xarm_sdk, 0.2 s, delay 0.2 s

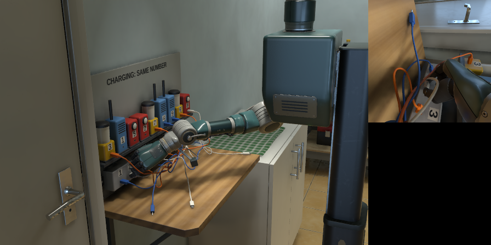R 577 5 64, 75 -2 -66, 6 100 4, 4, tips 14 34 124, 16 62 125, 7 44 67, -10 42 60, -22 40 54. Base. Camera -146 1043 625, 43 -85 -29, -90 -44 -3
arm.set_servo_cartesian([576.5, 5.2, 64.2, 176.7, 48.9, 174.0])
arm.set_gripper_position(38)
arm.move_thumb(14.4, 33.7, 123.9)
arm.move_index(15.6, 61.7, 125.5)
arm.move_middle(6.6, 44.1, 67.4)
arm.move_ring(-10.0, 41.8, 59.9)
arm.move_little(-21.8, 40.0, 54.2)
base.move(0.0, 0.0, 0.0)

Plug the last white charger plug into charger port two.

arm.set_servo_cartesian([577.8, 4.7, 64.8, 176.8, 49.1, 173.9])
arm.set_gripper_position(124)
arm.move_thumb(15.3, 26.5, 124.1)
arm.move_index(14.8, 66.9, 125.1)
arm.move_middle(6.3, 44.0, 72.3)
arm.move_ring(-10.0, 39.9, 66.1)
arm.move_little(-21.0, 38.8, 59.3)
base.move(-0.1, 0.0, 0.0)
